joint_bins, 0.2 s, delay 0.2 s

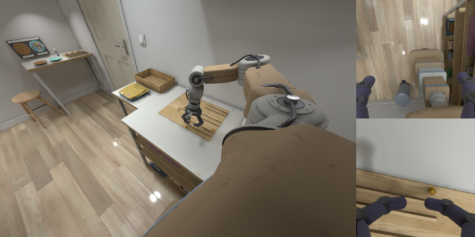R joints 83 73 -97 99 -75 -5 102, 318 -487 46, 0 0 -100, 97 23 0, 24, tips 0 -21 130, 0 20 131. L joints 156 0 -136 82 -59 70 -106, 384 143 410, 0 0 -100, 0 -100 0, 126, tips 0 75 146, 0 -74 147. Torso joints 512. Base. Head -50 45. Camera 72 -65 584, 45 -54 -71, -77 -64 0

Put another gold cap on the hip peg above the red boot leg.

127 125 128 124 129 128 127 49 128 128 128 128 128 128 128 128 128 128 128 128 128 255 128 128 128 128 128 128 128 128 128 128 128 128
